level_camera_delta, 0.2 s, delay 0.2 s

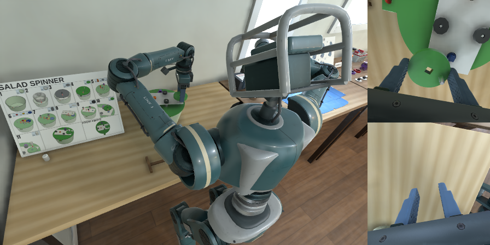R 371 492 826, 0 100 0, 75 0 -66, 34. L 30 507 743, -1 100 -1, -16 1 99, 66. Base. Camera 695, 6 68 73, 100 -9 0

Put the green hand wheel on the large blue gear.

R500500500 L479509536501461500491 B500500500
